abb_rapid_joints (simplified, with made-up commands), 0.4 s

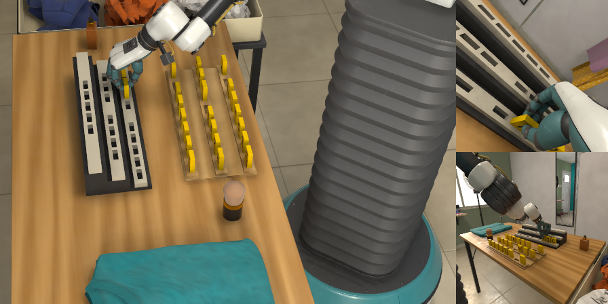R joints -10 41 76 5 -49 57, 336 -609 61, -9 -11 -99, 67 -75 2, 6, tips 15 35 124, 24 57 125, 7 56 125, -10 43 56, -22 42 51. Torso joints 448. Base. Camera 1541 267 1322, -64 -30 -71, -48 87 6
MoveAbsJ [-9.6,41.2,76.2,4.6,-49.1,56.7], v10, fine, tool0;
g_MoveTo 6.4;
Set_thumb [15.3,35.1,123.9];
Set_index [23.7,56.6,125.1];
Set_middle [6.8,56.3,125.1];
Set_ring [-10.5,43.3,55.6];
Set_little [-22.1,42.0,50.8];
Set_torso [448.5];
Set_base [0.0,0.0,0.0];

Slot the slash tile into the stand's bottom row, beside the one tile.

MoveAbsJ [-9.3,40.9,75.7,4.4,-48.9,56.5], v10, fine, tool0;
g_MoveTo 0.0;
Set_thumb [16.4,46.5,120.0];
Set_index [22.1,50.6,122.5];
Set_middle [6.2,50.5,122.3];
Set_ring [-10.7,43.6,55.5];
Set_little [-21.7,42.0,50.7];
Set_base [0.0,0.1,0.0];
